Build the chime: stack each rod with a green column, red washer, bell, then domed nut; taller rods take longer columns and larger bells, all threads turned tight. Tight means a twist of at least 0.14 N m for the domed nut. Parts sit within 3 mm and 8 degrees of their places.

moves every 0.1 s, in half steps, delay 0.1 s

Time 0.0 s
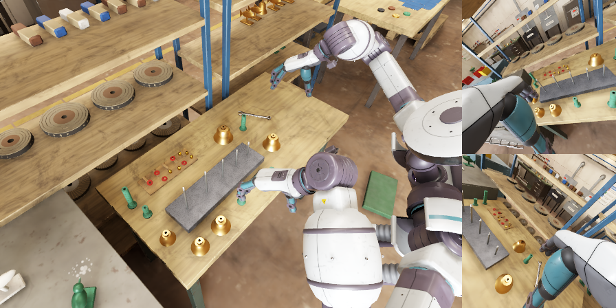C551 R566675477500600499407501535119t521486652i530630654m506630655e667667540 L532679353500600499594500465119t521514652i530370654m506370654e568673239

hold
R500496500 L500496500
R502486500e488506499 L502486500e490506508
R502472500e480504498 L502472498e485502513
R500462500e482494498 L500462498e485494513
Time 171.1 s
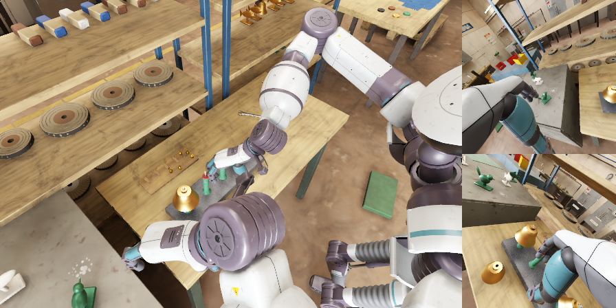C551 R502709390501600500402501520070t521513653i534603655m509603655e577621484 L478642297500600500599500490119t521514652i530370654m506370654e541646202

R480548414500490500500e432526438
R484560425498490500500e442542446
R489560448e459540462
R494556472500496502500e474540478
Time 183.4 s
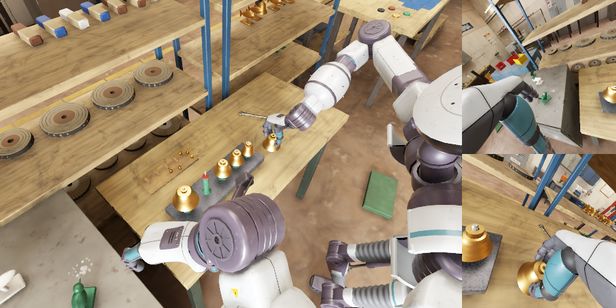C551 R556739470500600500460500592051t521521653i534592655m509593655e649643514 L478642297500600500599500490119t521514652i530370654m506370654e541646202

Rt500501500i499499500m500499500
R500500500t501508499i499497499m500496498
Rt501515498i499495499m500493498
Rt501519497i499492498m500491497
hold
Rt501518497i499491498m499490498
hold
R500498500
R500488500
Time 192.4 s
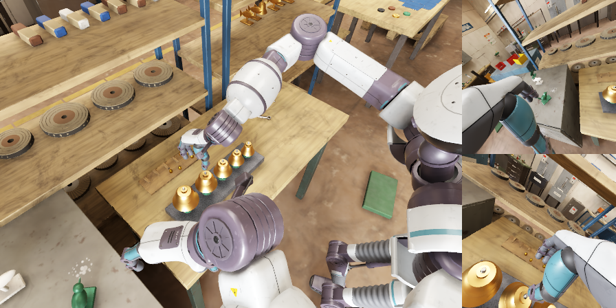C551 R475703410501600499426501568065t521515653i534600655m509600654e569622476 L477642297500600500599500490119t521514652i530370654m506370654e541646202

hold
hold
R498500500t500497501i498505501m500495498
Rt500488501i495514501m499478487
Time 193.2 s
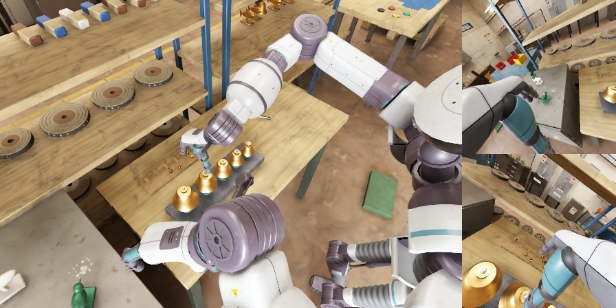C551 R474703410500600499426501568080t522492653i525626654m509558610e569622476 L477642297500600500599500490119t521514652i530370654m506370654e541646202

Rm500498490
hold
hold
hold
hold
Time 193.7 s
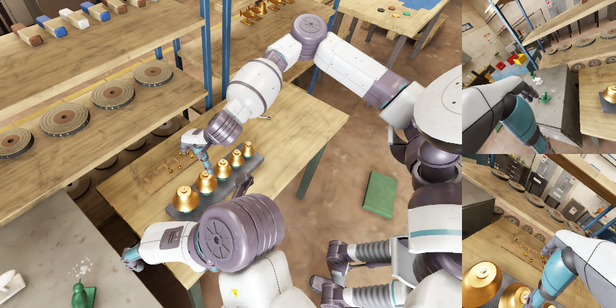C551 R474703410500600499426501568083t521486652i522624654m509554593e569622476 L477642297500600500599500490119t521514652i530370654m506370654e541646202

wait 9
R500498500t500502500i499499500
R500494500t500505501i499495500
R500488502t500508502i499493500
R499484504t500509501i500493499
R497484505t500511500
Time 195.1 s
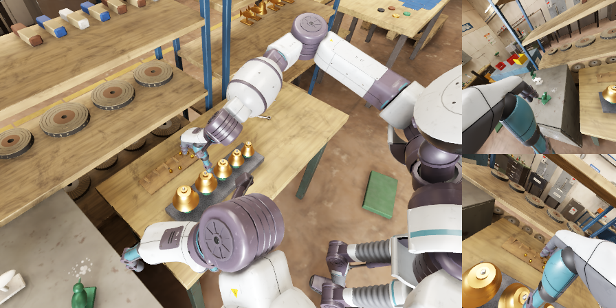C551 R474701410500600499426501568073t521492653i521616656m509554593e569621476 L477642297500600500599500490119t521514652i530370654m506370654e541646202

R492486508t500511500i500495499
R489492514500498500500t500511500i500493500
R483498519t500510500i500490496
R481508522500496500500t500510497i501489490e503498503
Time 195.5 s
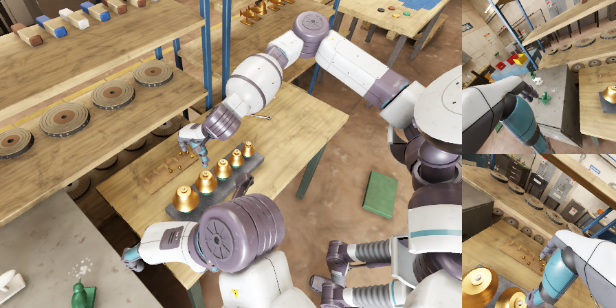C551 R472699412500600499426500567055t521506653i521607655m509554593e570620477 L477642297500600500599500490119t521514652i530370654m506370654e541646202

R480514524t501510490i502490485e502502502
R478518524500496500500t502511484i503491484
R478524524t502509483i502492490
R478524524502498500500t501507489i501491496
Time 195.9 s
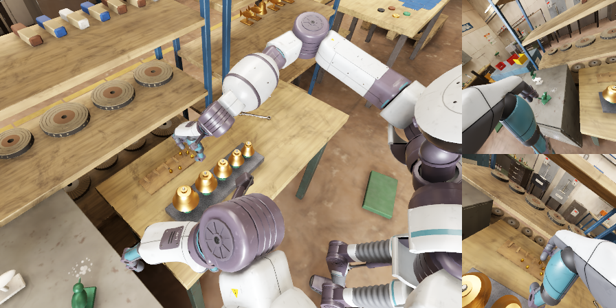C551 R468702417501600499424501565033t523520641i524592637m509554593e570621478 L478642297500600500599500490119t521514652i530370654m506370654e542645202

R483522521502498500500t501508495
R486518515t500509499i501495500
R489514512500498502500t500509500i501495500
R492512510
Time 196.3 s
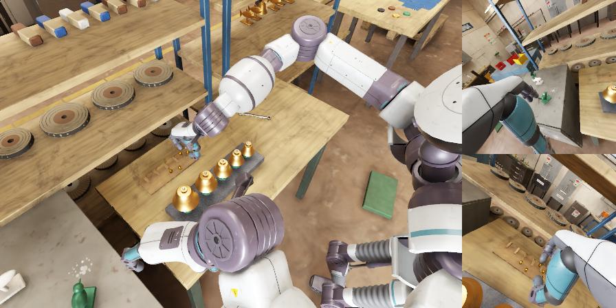C551 R465706421501600500423500564019t524530634i525584635m509554593e570624478 L477642297500600500599500490119t521514652i530370654m506370654e542645202

R492512510500498500500t500501500
R489514512500498500500t500500499
R487518513500498500500t500501500
R486526517500498500500t500500499i500497499m500500499
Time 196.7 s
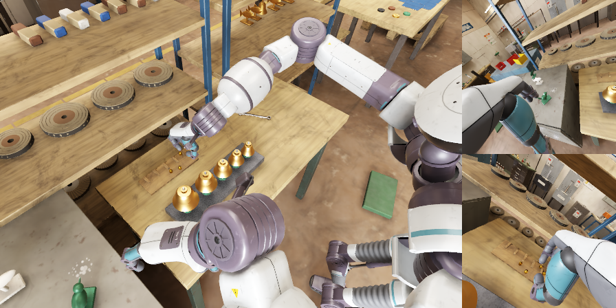C551 R463709424501600500422500563014t524534633i526581635m509554593e570626478 L477642297500600500599500490119t521514652i530370654m506370654e542645202

R483530519t501500500i499500500
R481536522500496502500t500501500i500501500
R481540522
R481546522500498500500
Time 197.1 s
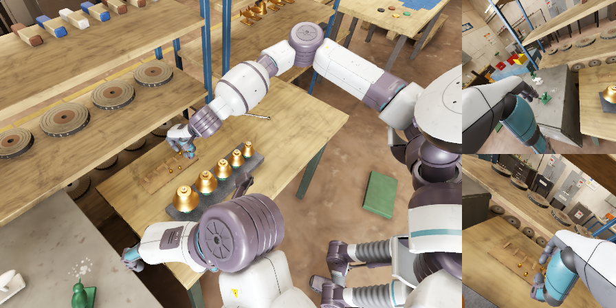C551 R459716428500600500421500561013t524535633i526581635m509554593e569630479 L477642297500600500599500490119t521514652i530370654m506370654e542645202

R482548518500498500500
R484548517
R488550516500498502500
R489546514
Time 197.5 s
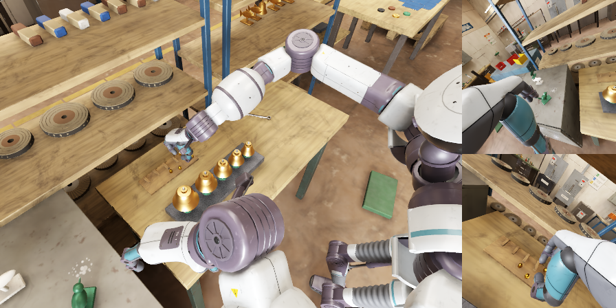C551 R455726432501600500420501560012t524535633i526582635m509554593e568636478 L477642297500600500599500490119t521514652i530370654m506370654e542645202

R492546510500498500500
R494542507
R497538503e493514494
R498534502
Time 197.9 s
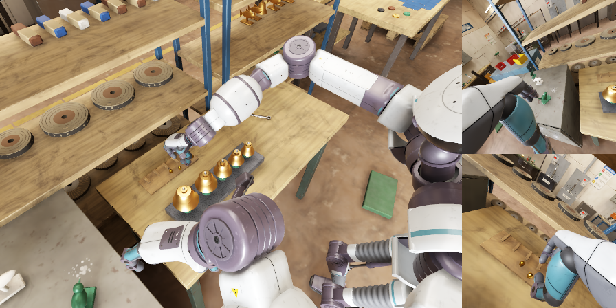C551 R454735434501600500420501559012t524535633i526582635m509554593e567641478 L477642297500600500599500490119t521514652i530370654m506370654e542645202

R498528502
R498520502
R500516500
R500510500
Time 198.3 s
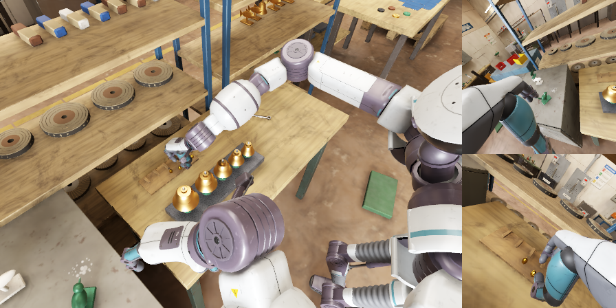C551 R453741435501600500420501559012t524535633i526582635m509554593e566644477 L477642297500600500599500490119t521514652i530370654m506370654e541646202

R500508500
hold
hold
hold
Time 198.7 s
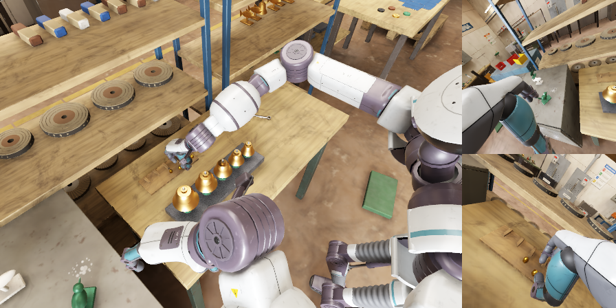C551 R453742435501600500420501559012t524535633i526582635m509554593e566645476 L477642297500600500599500490119t521514652i530370654m506370654e541646202

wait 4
R500506500500496502500
R500512500500492502500
R502516500500490500500
R500516498500490500500
R500520500500492500500
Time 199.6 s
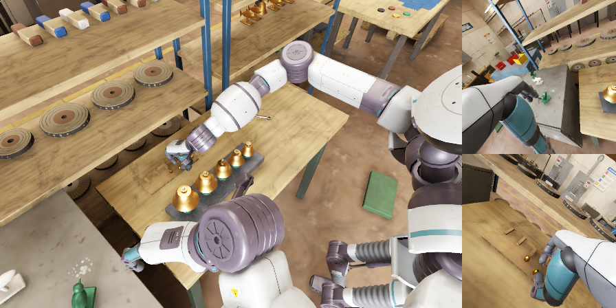C551 R453744435500600500417500556012t524535633i526582635m509554593e566646477 L477642297500600500599500490119t521514652i530370654m506370654e541646202

R498520500
R498512500
R500504500
hold
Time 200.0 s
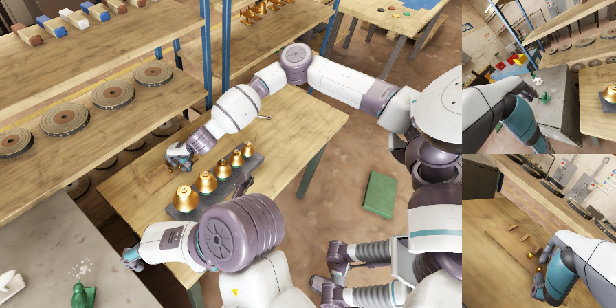C551 R453748434500600500415500552012t524535633i526582635m509554593e566648477 L477642297500600500599500490119t521514652i530370654m506370654e541646202

hold
Rt500501500i500498500
Rt500504500i500495500
hold
